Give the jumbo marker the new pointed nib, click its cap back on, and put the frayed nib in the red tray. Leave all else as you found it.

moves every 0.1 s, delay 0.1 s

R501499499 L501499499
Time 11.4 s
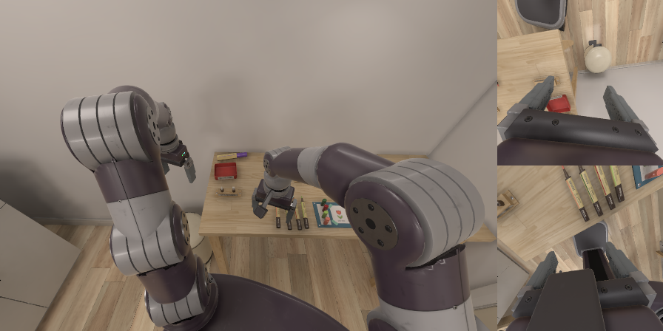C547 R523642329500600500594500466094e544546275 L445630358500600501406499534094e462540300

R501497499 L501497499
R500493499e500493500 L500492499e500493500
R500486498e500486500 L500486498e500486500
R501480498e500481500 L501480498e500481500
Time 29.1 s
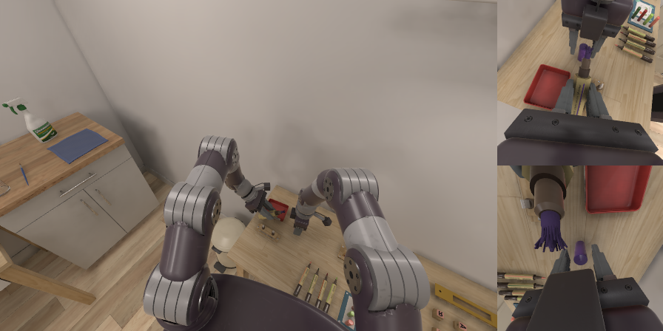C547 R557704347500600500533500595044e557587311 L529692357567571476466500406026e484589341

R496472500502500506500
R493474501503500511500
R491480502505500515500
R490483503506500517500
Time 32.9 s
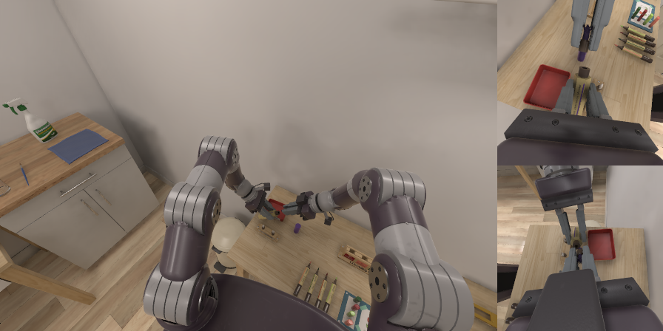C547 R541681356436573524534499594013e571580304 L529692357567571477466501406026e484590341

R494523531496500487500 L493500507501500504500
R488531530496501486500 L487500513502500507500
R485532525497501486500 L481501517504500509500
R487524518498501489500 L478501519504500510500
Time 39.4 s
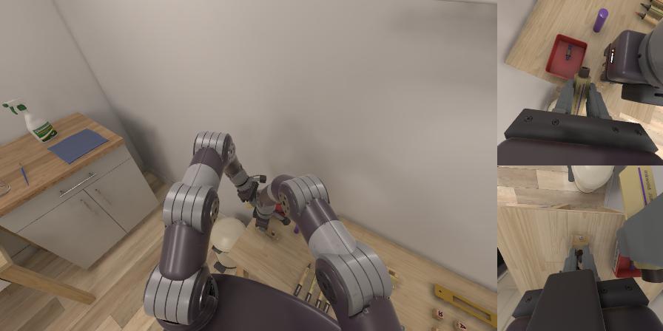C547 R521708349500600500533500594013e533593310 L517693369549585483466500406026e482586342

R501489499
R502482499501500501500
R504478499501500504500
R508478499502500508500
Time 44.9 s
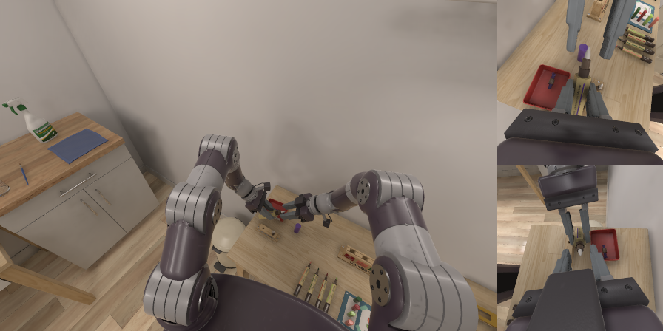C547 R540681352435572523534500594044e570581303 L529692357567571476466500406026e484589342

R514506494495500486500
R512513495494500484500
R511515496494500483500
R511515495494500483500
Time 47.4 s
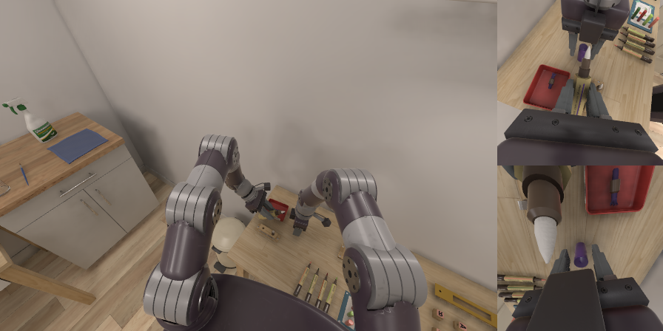C547 R557707347500600500534500594045e557588312 L529692357567571476466500406026e484589342

R500499499500500500460
R500499499500500500460
R500499499500500500473
hold
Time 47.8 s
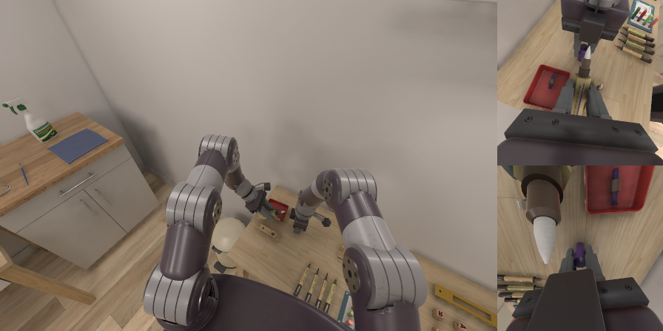C547 R557707347500600500534500594023e557588312 L529692357567571476466500406026e484589342

R500498499
R500495499501500501500
R499490499501501502500
R498484499501503505500
R496480499501505509500
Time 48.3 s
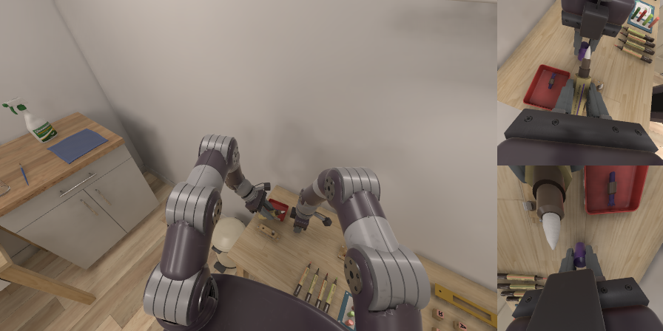C547 R557704347498600501535500594023e557586311 L529692357567571476466500406026e484589342

R494479500501506513500
R493480500501507515500
R494479501502508516500
R494479501502508516500
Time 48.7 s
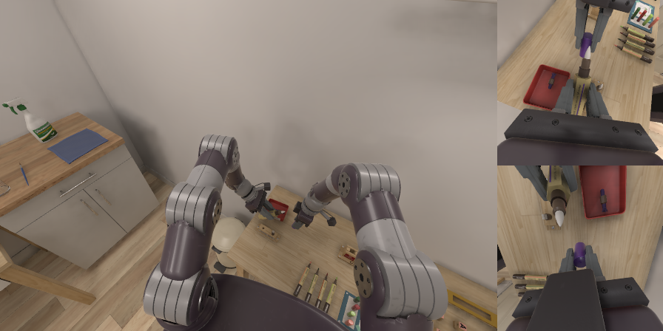C547 R554695347479598504544506590023e562580308 L529692357567571476466500406026e484589342

R493479502502507516500
R493479502502507516500
R494479502502508516500
R494479501502508516500
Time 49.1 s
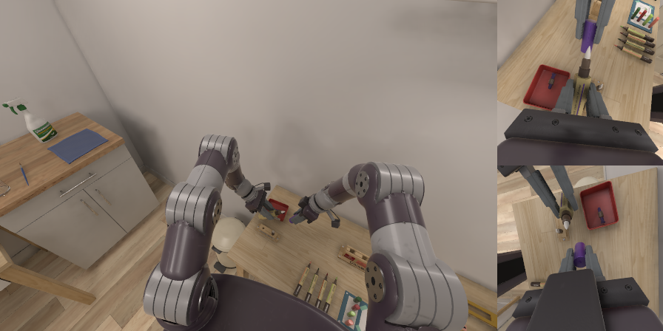C547 R551686348458590511552514585023e568576305 L529692357567571476466500406026e484589342

R494478501502507516500
R494478501502507515500
R494481502502507514500
R494485502502506512500
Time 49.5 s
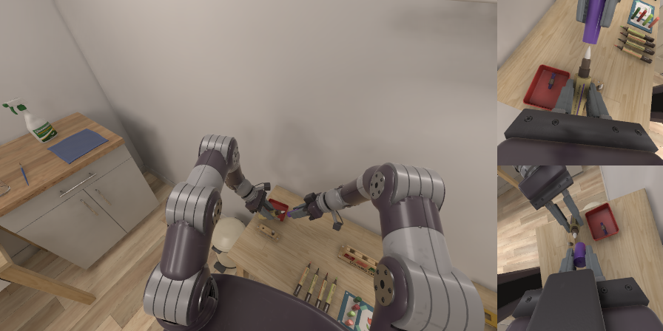C547 R548677350440578520557524579023e573574301 L529692357566571476466500406026e484589342

R494491501501504508500
R495497500500502504500
R497499499500500502500
hold
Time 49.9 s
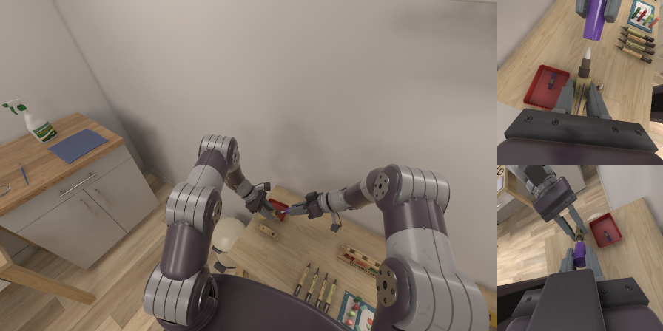C547 R546674351434571524558529576023e575574301 L529692357566571476466500406026e484589342

hold
R495505501499500497500
R489510503499500495500
R486512504498500494500
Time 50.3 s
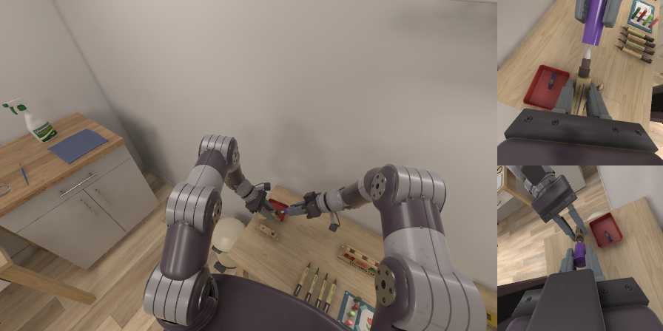C547 R544676351435572523558528576023e574575301 L529692357566571476466500406026e484589342

R486510504498501494500
R490507502500500496500
R494504500502498498500
R498502499506493498500
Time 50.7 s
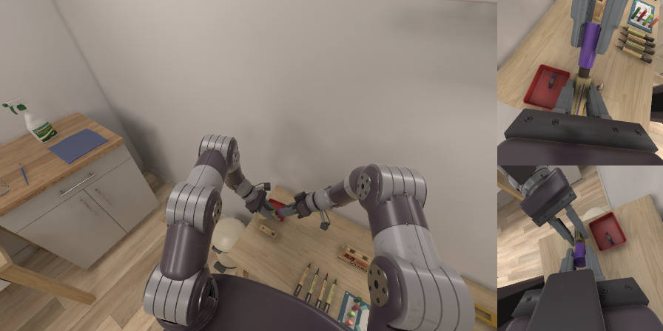C547 R540680353440577522560525576023e569576303 L530692357567571476466500406026e484589342

R500501499509488497500
R500501499511486496500
R500501499511486496500
R500501499511486496500e501501503 Le500501499
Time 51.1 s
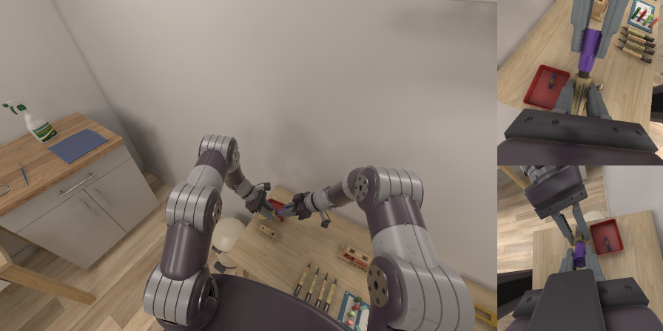C547 R539681353440577522546511588023e568578303 L529692357566571476466500406026e484589342

R500502499511486496500
R500502499512486497500
R500502499512488499500
R499502500509493503500
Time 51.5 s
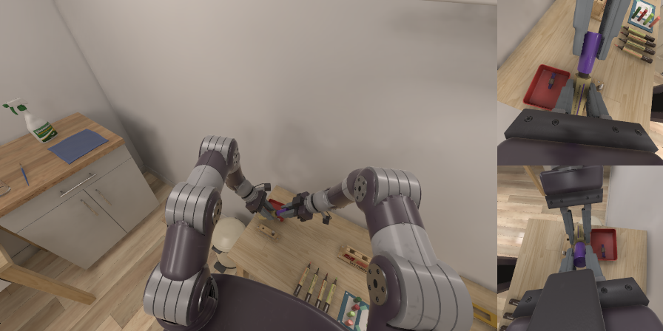C547 R539682353438576522526493596023e568579304 L530693357566571476466500406026e484590341

R498502500505498505500
R499500500502500504500
hold
hold
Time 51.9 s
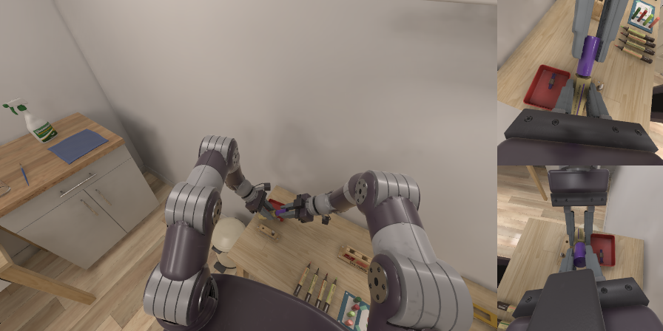C547 R538683353433570524523488597023e570582304 L529693357566571476466500406026e484589341

R497503500
R493506501
R493507501
R492507502
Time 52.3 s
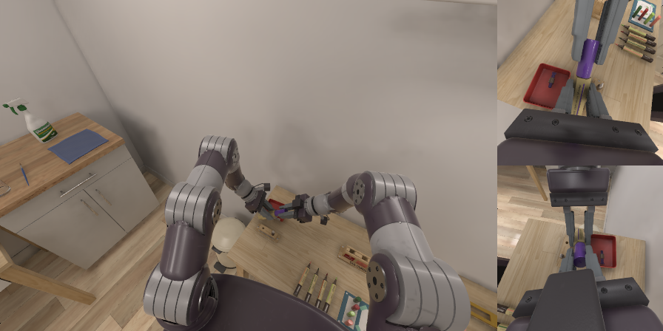C547 R537684354433571524523489597023e570583305 L529693357566572477467500406026e484590342

R492507501
R493507501
hold
R494505500
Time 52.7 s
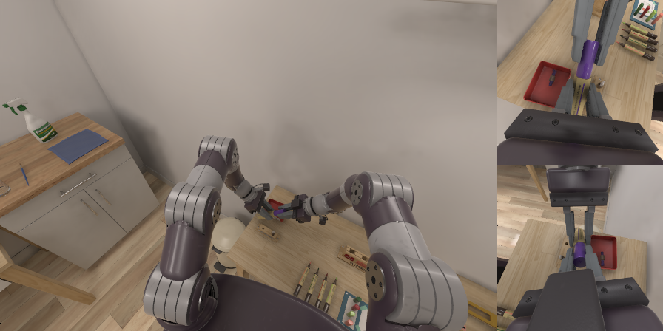C547 R536685354433570524522489597023e569584306 L528694357565572477467500406026e484590342

R497501499
R501498498
R503496498
R503496498
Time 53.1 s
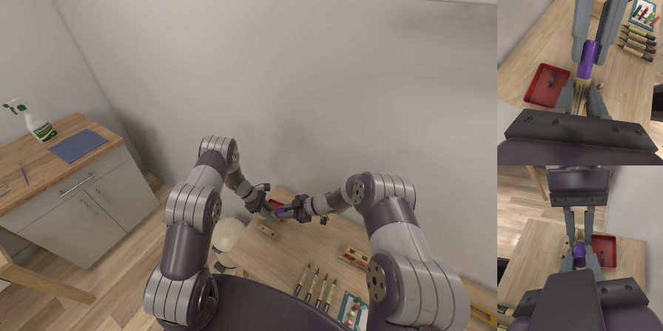C547 R537684354433571524523489597023e569584305 L529693357566571477466500406026e484590342

R502496498
hold
R501498499
hold
R501498499501500501523
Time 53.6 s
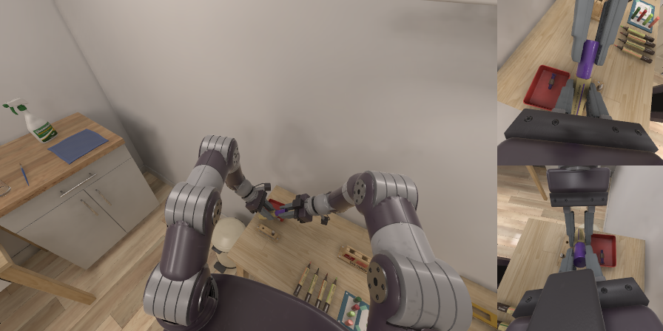C547 R538684353434571524523489597023e570583305 L530693357566571476466500406026e484589341

hold
hold
R501499499500500500500
R501498498
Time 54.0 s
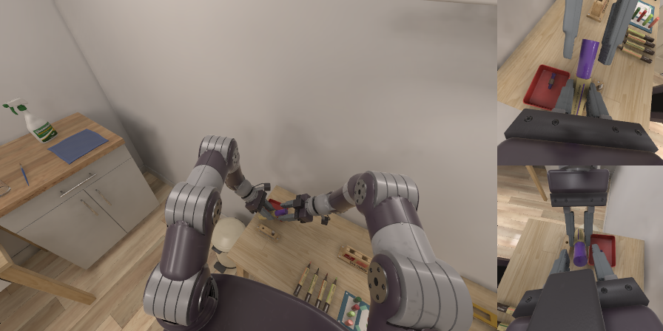C547 R538683353433570524523488597046e570583304 L529693357567571476466500406026e484590342

R505494497
R511489495500500499540 L500498499
R519485492499500497540 L502495502502500502500
R525484490497501494534 L505491506504500505500
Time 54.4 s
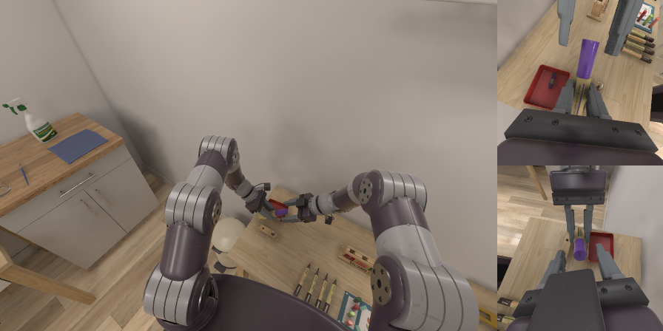C547 R542680352434571524523488597075e571581303 L530692357566571476466500406026e484589341

R527489489494502489500 L511490513506500510500
R527495489493503485500 L517491521508499514500
R526499490493504484500 L521498527509499515500
R526499491493504483500 L524504532510499515500
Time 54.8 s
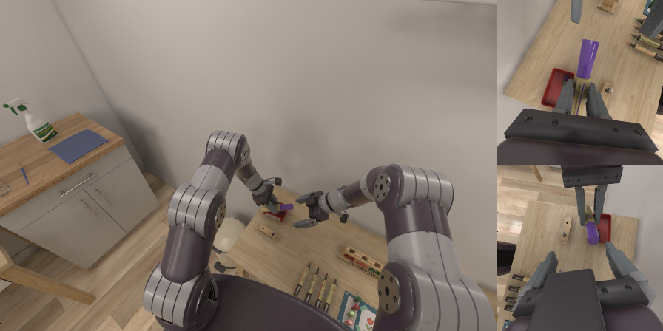C547 R553677348448583520525492597094e573572299 L535689365554583484467504406026e490584339

R526499490492503483500 L525508533511499515500
R526499489492503483500 L524510532511499515500
R527498489492503482500 L523514532511498516500
R527498490492504482500 L522518530511498516500
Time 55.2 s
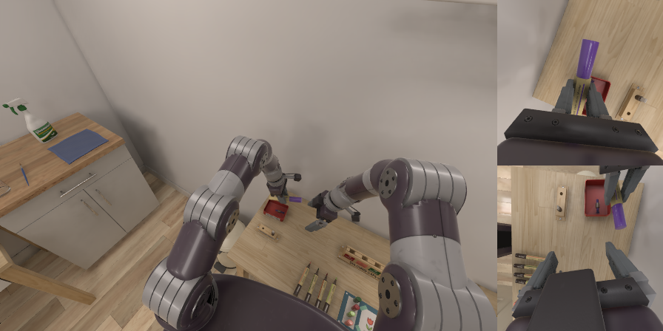C547 R565676344471595512528496596094e571566296 L546693379533594498466510406026e502588337

R525498490492504483500 L518521525511499514500
R523498491493503484500 L513524520509499512500
R518498493495502488500 L507524514507499510500
R511498495497501492500 L502524508506500508500
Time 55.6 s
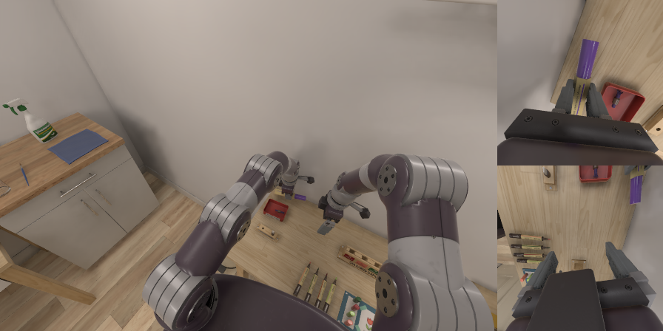C547 R575676340494600503533499595094e569563296 L553703390513599511466515407026e513603337

R505498497498501495500 L499518503504500505500
L498511501503500503500
L497505500
L498502499500500500515
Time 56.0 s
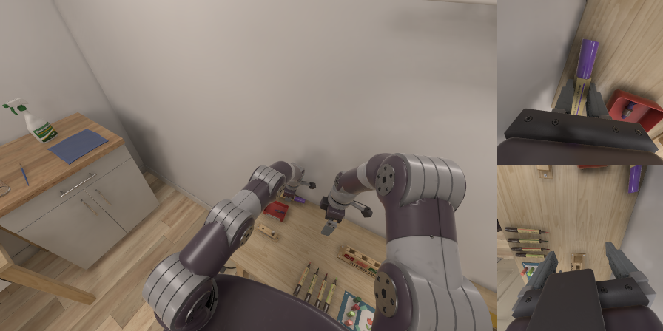C547 R577675339500600500534500594094e568563296 L554710392506598517465518408026e516613336

hold
hold
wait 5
R499499499 L498499499
hold
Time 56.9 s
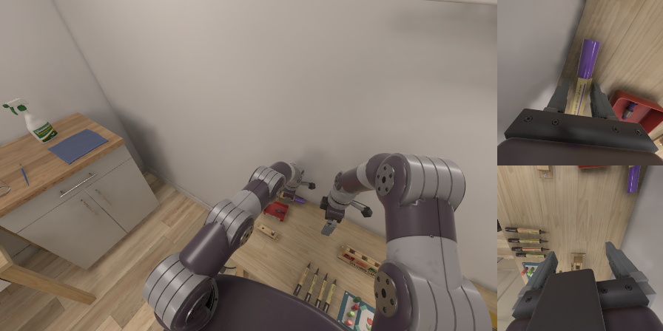C547 R577675339500600500534500594094e568563296 L554710392506598516465517408041e516614336

hold
L499499499
hold
L499498499
L499491498
L498481496
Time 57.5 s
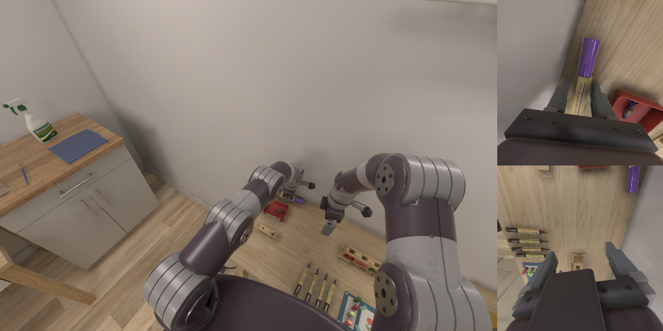C547 R577675339500600500534500594094e568563296 L553710392506598516465517408041e516614336

R499499499 L497467493
L495457491
L493452489
L491454488500500501540
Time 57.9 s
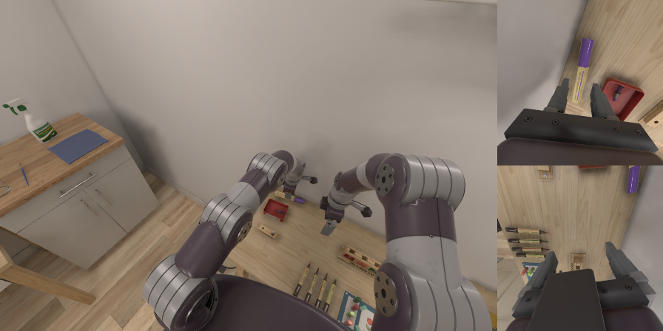C547 R577675339500600500534500594094e568563296 L552695389507598517465518408041e515600334

L492465490499500501540
L495477494499500500535
L497488497
hold
